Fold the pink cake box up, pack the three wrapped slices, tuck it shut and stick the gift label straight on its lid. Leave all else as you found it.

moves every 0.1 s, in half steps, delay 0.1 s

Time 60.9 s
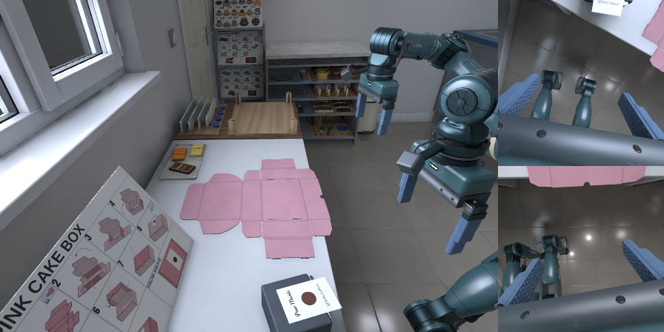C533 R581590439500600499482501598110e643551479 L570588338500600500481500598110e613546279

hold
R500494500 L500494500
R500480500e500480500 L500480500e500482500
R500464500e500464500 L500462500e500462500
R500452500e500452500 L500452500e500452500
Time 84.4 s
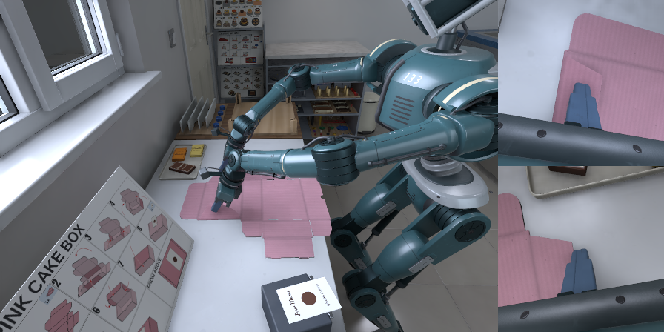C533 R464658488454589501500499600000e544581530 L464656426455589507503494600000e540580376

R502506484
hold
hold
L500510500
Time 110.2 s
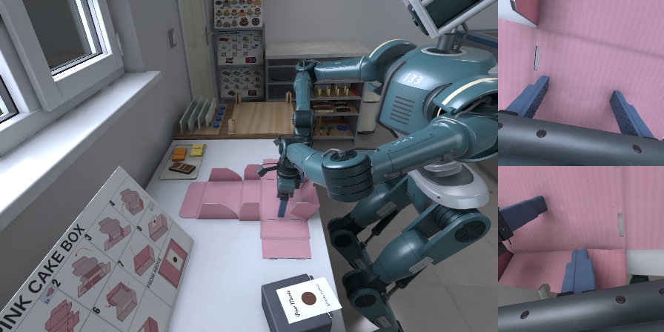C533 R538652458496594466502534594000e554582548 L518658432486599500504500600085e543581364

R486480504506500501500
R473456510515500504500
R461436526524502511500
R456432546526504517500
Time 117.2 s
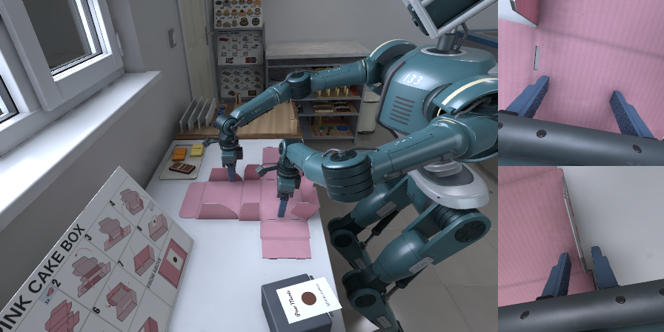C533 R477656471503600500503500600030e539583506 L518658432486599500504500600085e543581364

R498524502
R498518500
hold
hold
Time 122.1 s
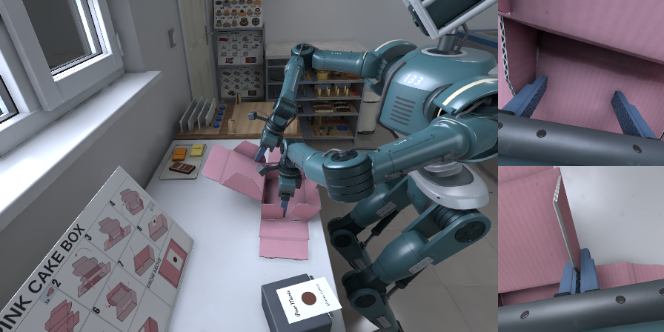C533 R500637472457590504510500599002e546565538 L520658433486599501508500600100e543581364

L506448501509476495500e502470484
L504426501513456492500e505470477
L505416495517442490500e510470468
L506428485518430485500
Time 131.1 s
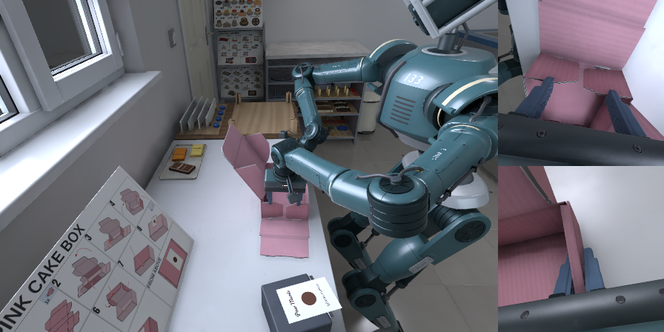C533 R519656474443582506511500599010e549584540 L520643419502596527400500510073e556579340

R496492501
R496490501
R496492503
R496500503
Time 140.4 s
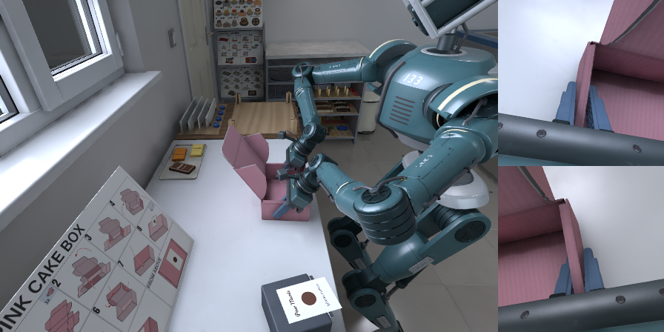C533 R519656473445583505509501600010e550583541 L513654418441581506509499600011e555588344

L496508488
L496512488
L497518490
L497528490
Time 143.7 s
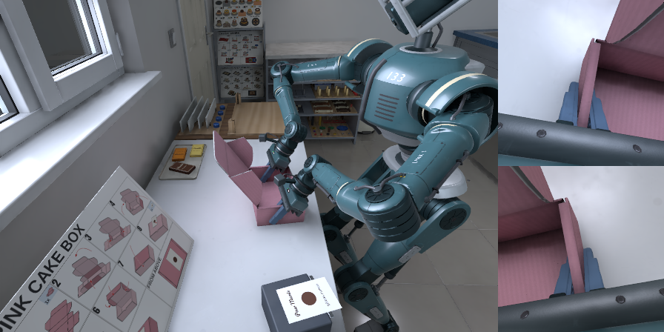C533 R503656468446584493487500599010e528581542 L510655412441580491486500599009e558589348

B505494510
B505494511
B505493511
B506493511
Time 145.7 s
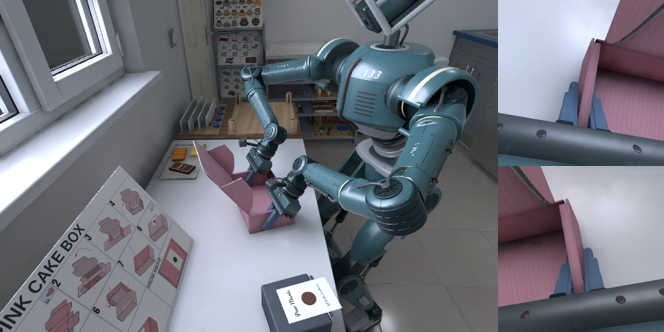C533 R487656459448584483469500595010e497581536 L503655406444581481468500595009e563589351

B504494509
B504495507
B503496506
B503497505
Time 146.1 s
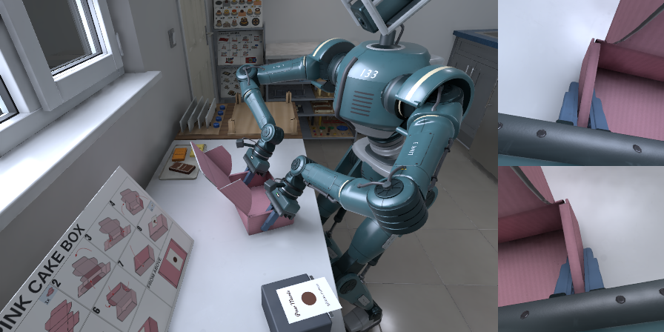C533 R485656458448584482467500594010e494581535 L503655405445581480466500594009e564589352

B502498505
B502498504
hold
hold
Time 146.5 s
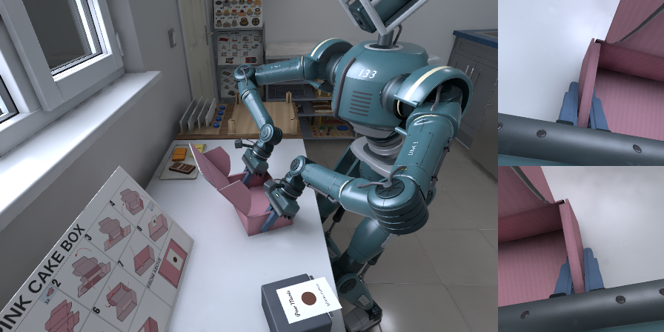C533 R484656458449584481466500594010e492581535 L502655404445581479465500594009e564589352

hold
R500500500 L500500500500500500500
hold
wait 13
R499500496499498504540 L504500499500500500540
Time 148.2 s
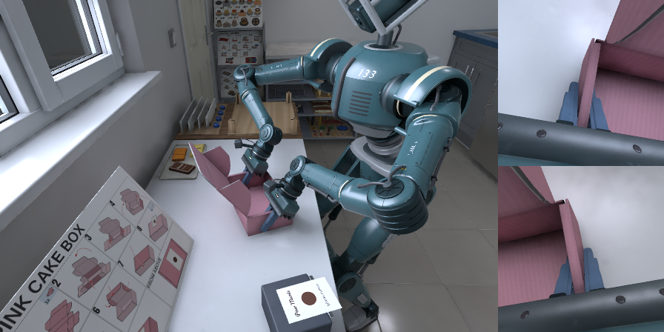C533 R484656458448584481466500594010e492581535 L502655404445581479465500594009e564589352

R497498492497498508540 L508500501500500500540
R497492494497498508540 L506494501500500500540
R500484498499500504540 L502486500500500500537
R500464502500500502533 L500464498
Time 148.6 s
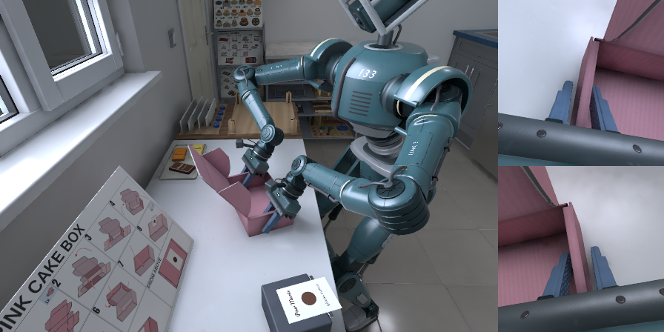C533 R484654457445581479465500594037e492581534 L503654404445581479464500593033e564588352

R500442502 L500444498
R501420506500500500500 L500420498504498499500
R500410512500502498500 L503410495510492497500
R488426542498510488500 L512426486523474489500
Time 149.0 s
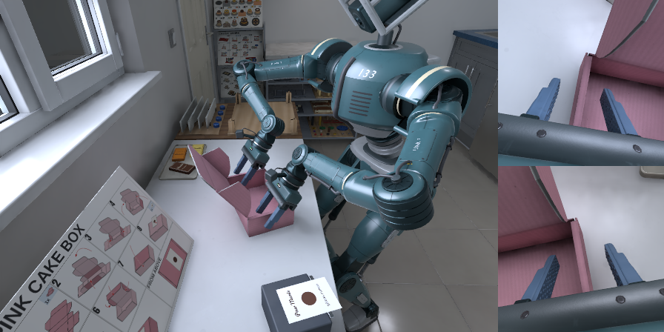C533 R484641458445581479465500594066e492573538 L504641404446582480463498593057e565581349

R474456572497518480500 L519458479538456481500
R458482589497524476500 L523484475547446477500
R447496588496526474500 L523494475551444477500
R432508576499530476500 L523498475551444477500
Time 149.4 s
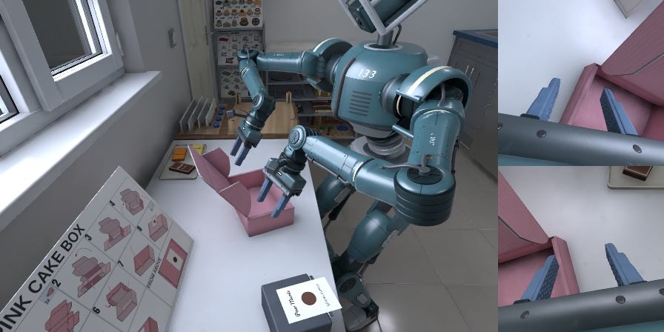C533 R478633472455588484478506597066e498568556 L508633400462592490435481574057e573578344

R415516560501532480500 L523498477551446477500
R407522543504532483500 L523498479551446477500
R403524531504532485500 L521498479551446475500
R401526526504534487500e478500461 L519494479549446475500
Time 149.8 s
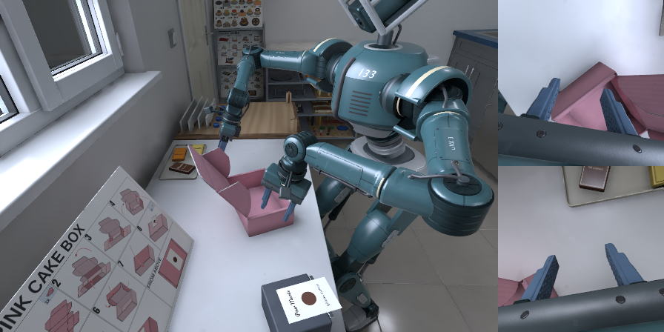C533 R463635483464593492498508600066e500568559 L512633396476596510412474539057e581579341

R400526524504534487500 L517494479549446477500
R400524524504534487500 L519494479551444477500
R404524523504532487500 L517492479549446477500
R418522521505528489500 L513492480542454480500
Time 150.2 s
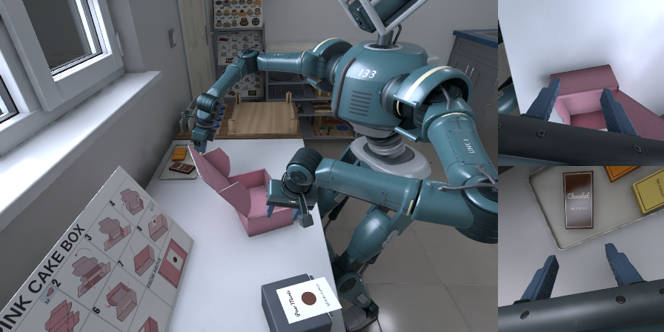C533 R440641489475597503526503596066e494570546 L517631391482590540402487487057e596580337

R437516515503520494500 L510494484532466485500
R465508509502512498500 L507498491519480491500
L502498498
hold
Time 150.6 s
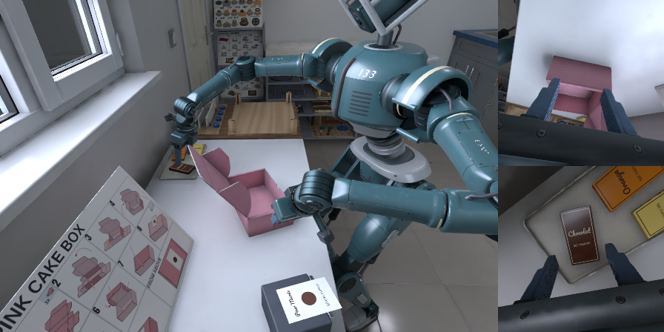C533 R429644491481598508539500592066e492573538 L519630388480582554407500464057e601580337

R500502500
hold
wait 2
L502500502
hold
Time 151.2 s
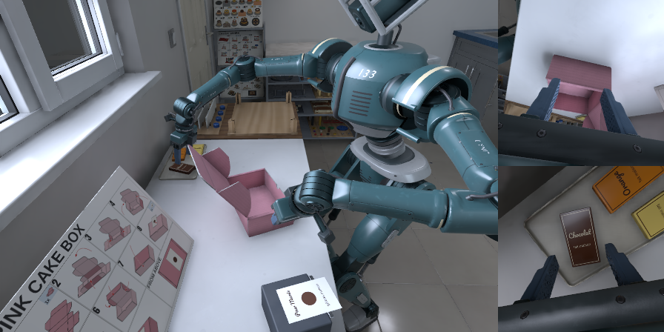C533 R429644491480598508539500592066e492573538 L519630388480582553406500465057e601580337

hold
hold
R493518505
R483534510
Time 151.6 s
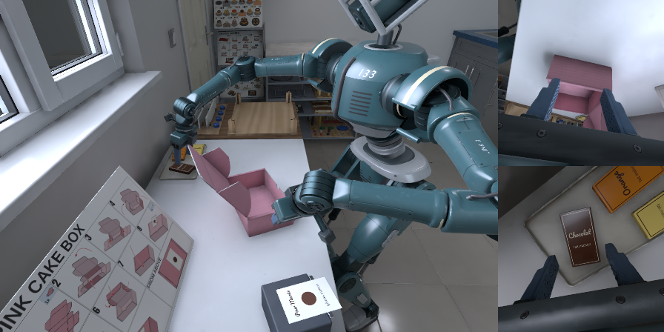C533 R428645492480598508539500592066e492573538 L519630389480582553406500465057e601580337

R478544513
R479540509
R487538506
R496534503
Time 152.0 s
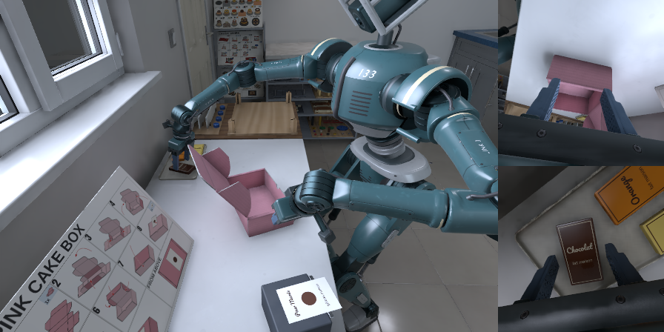C533 R424654494481598508539500592066e492578534 L519630389480582553406500465057e601580337

R500520500
R500508500
hold
hold
hold
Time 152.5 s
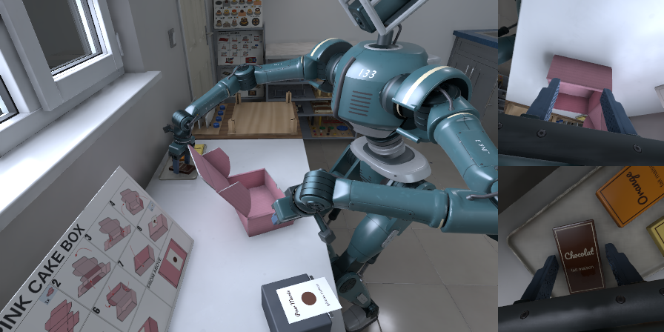C533 R424657494480598508539500592066e492580533 L519630389480582553406500465057e601580337

hold
R500498500
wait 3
R500500502500500500480
hold
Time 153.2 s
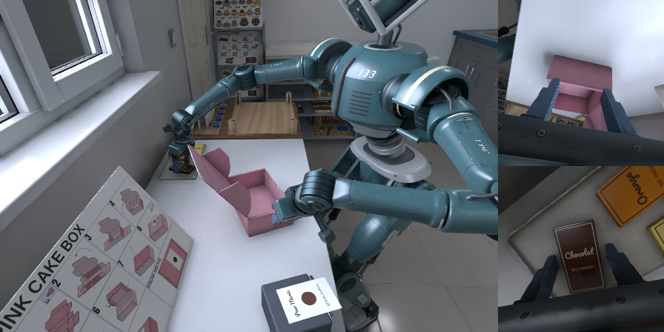C533 R424657494480598508539501592066e492580534 L519630389480582553406500465057e601580337

hold
hold
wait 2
R500484500
R500460500
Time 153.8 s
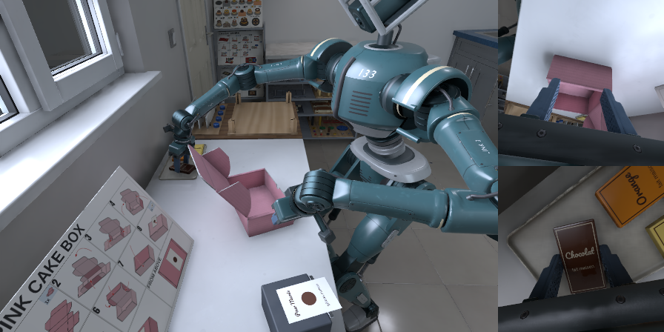C533 R424656494480598508539500592051e492579534 L519630389480582553406500465057e601580337

R506432497500498500500
R517412494500494498500
R539414491500486498500
R571438484500474500500
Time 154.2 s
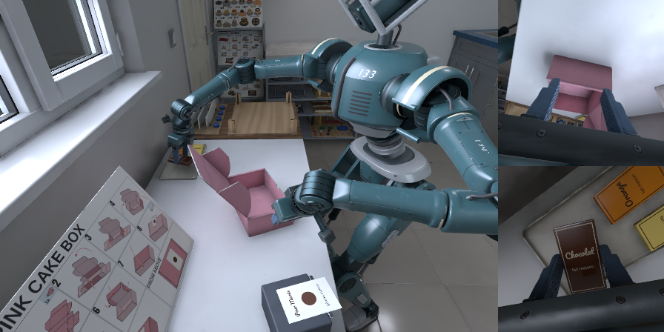C533 R427641493480598507536501593051e492571541 L519630389480582553406500465057e601580337

R596466479500466500500
R606484477500462498500
R608490475500462498500
R608492475500462498500
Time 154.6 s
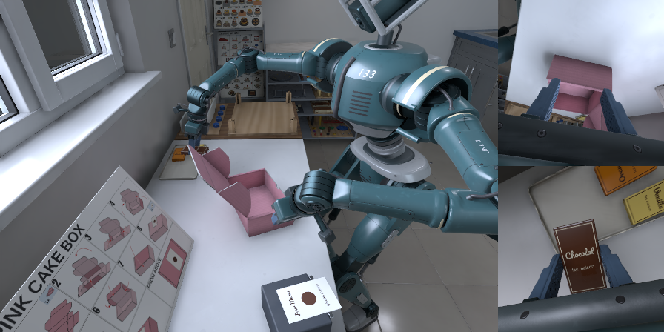C533 R443635490479598503515500599051e496568550 L519630389480582554406500465057e601580337

R610492475502460498500e514488530 Le500500500
R610494477502460498500e511488521
R609494471500462498500
R606494463500464498500
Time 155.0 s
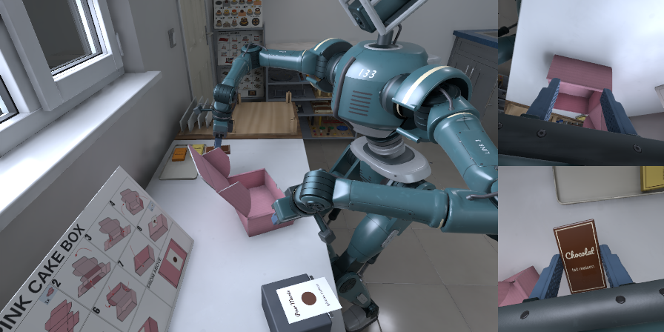C533 R466633485478598498487500599051e499566557 L519630389480582554406500465057e601580337

R596496447500470498500
R579498427500478498500
R563502413500488498500e466498414
R549504404e466498400 Le500496498
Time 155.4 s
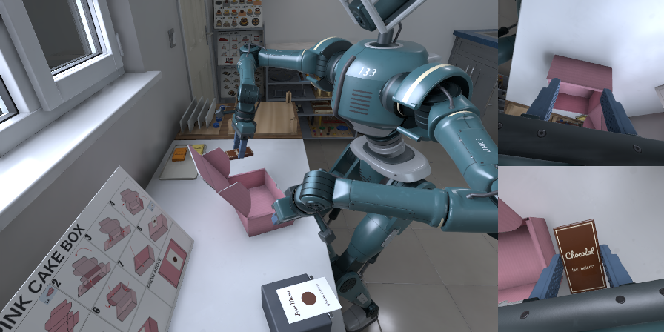C533 R486632474480598493466500594051e496566552 L519630389480582553406500465057e601580337

R541504400e471504393
R540502396e479504388
R538508398e487508391
R536504396
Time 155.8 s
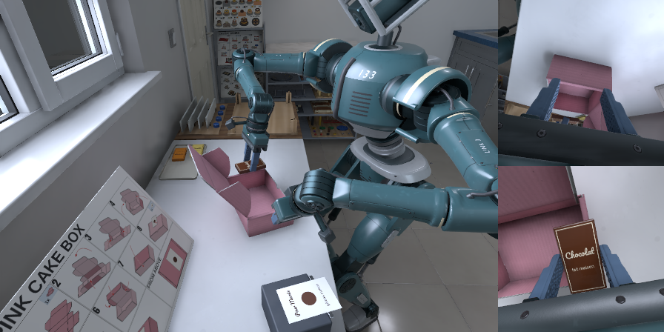C533 R496633451481598493465500594051e490566524 L519630389480582553406500465057e601579337

R532506395
R528510393
R523508404
R519506421
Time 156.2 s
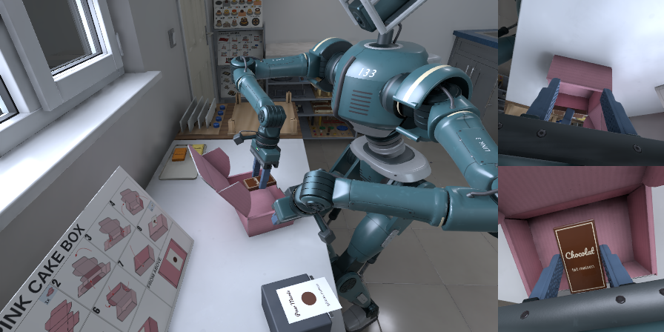C533 R503635429481598493465500594051e492569501 L519630389480582553406500465057e601579337

R511504446
R505502475
hold
hold
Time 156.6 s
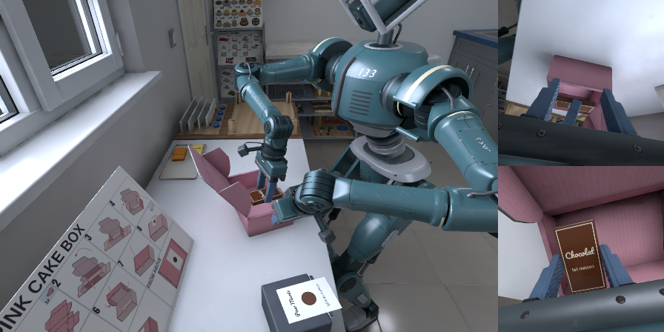C533 R505635420481598493465500594051e494570495 L519630389480582553406500465057e601579337

hold
hold
R496518503
R494540503
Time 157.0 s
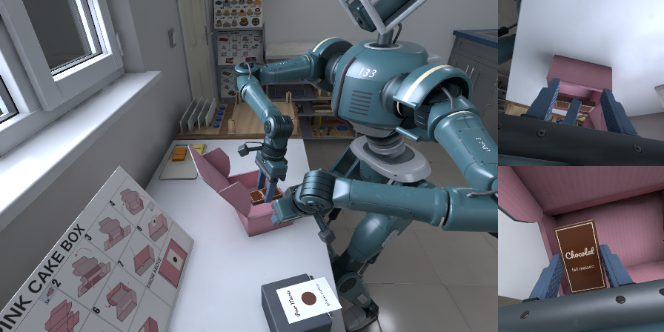C533 R505636420481598493465500594051e494570495 L519630389480582553406500465057e601579337

R496562503
R498572500
R500566500
R500554502
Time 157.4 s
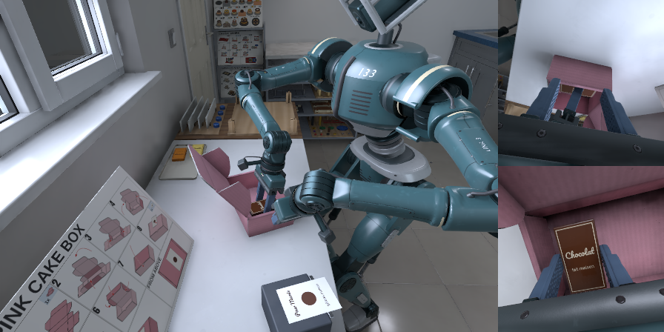C533 R504650420481598493465500594051e495577494 L519630389480582553406500465057e601579337

R502536500
R502524500
R500514500
R500510500
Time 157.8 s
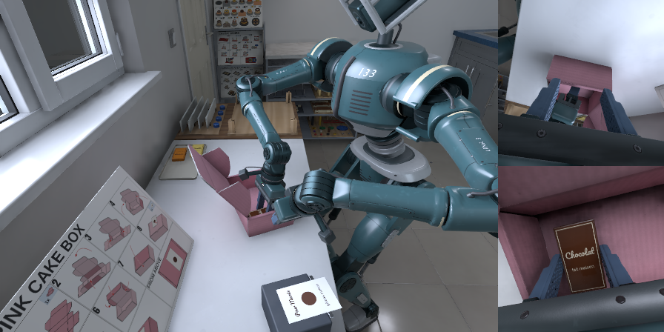C533 R504656420481598493465500594051e496581494 L519630389480582553406500465057e601579337

R500506500
hold
hold
hold
R500500500500500500510
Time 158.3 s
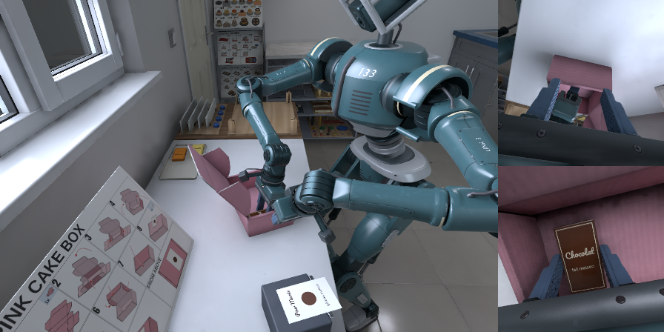C533 R504657420481598493465500594051e496581493 L519630389480582553406500465057e601579337

R500500500500500500505
hold
hold
R500484500
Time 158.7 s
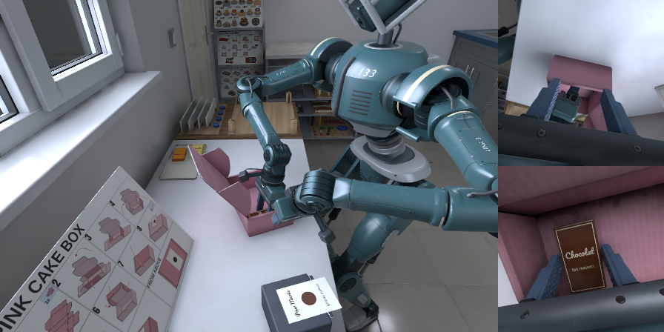C533 R504657420481598493465500594056e496581493 L519630389480582553406500465057e601579337

R500458502
R499428504
R499404508
R492410531
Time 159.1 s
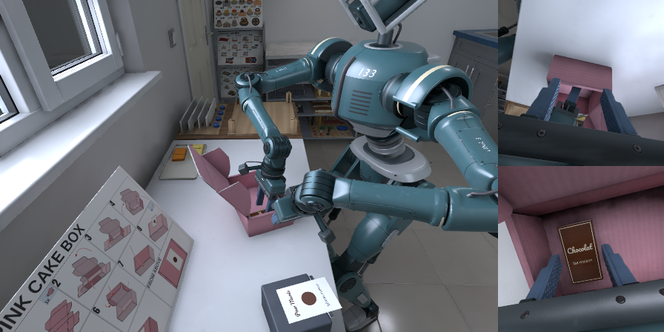C533 R504646421481598493465500594056e494573496 L519630389480582553406500465057e601579337

R479438567
R467468595
R464488606
R464498608
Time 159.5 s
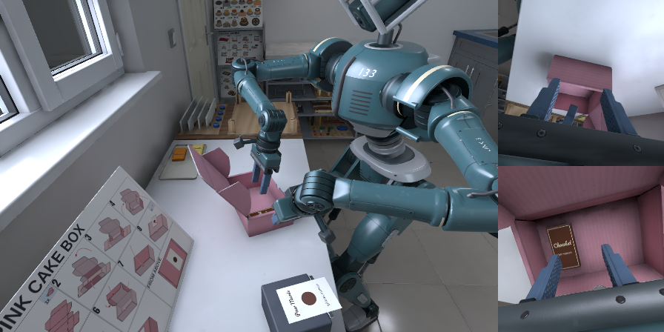C533 R499634435480598492465500593056e490567514 L519630389480582554406500465057e601579337

R465500610
R462500608
R460500608502502500500
R456502607502512500500
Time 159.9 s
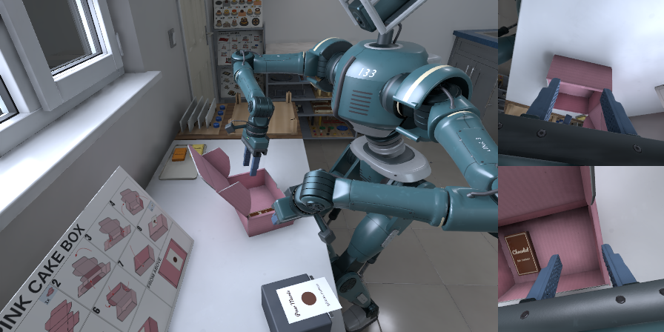C533 R492634458480598492465500594056e492566538 L519630389480582554406500465057e601579337

R450504604500526500500
R439508597500544500500
R428512591502562500500
R421516586502576500500
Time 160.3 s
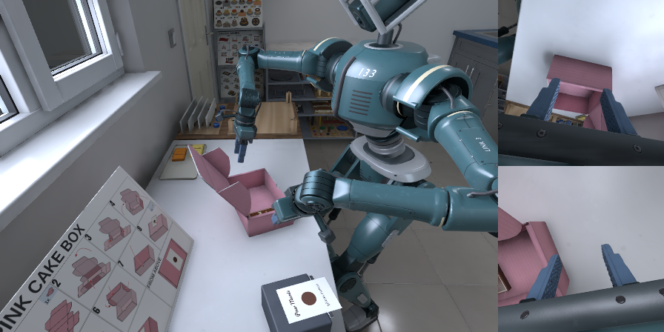C533 R480635479479598497487501599056e498567556 L519630389480582554406500465057e601579337

R417516584502584500500e512502527
R416516582500588502500e508500515
R416514580500588502500
R418516580500588500500
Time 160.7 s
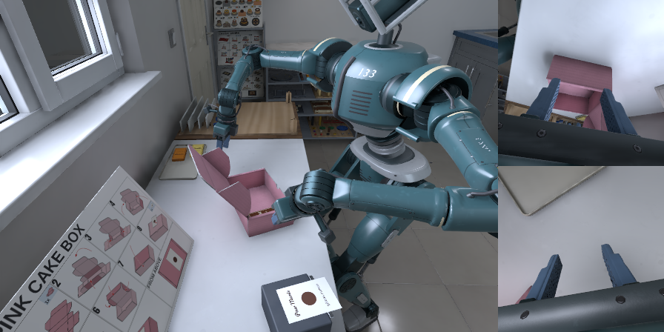C533 R465638495481598508539500592056e500568559 L519630389480582553406500465057e601579337

R420516580500586500500
R420516580502586502500
R420514580502586502500
R427514573500580502500
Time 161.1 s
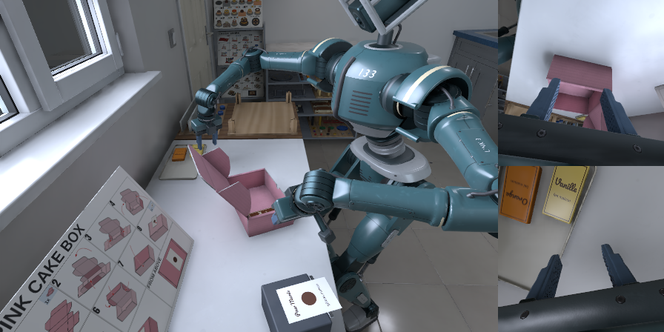C533 R446642513491598519590500544056e499571557 L519630389480582553406500465057e601579337

R439512559500566502500
R459508538500544502500
R482504517
R496500503
